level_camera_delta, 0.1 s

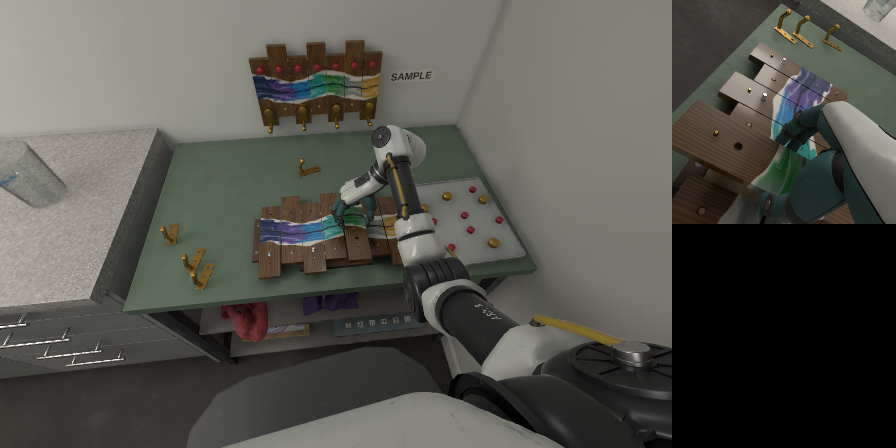R 48 612 450, -1 98 -19, -100 -3 -9, 49, tips 16 14 124, 24 79 125, 6 79 126, -10 43 56, -22 41 51. Base. Head -14 54. Camera 685, 0 81 59, 100 0 0

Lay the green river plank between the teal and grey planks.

R499506500500498499486t501518498i499491499m500491498r500500500l501499501 B500500500 E499500
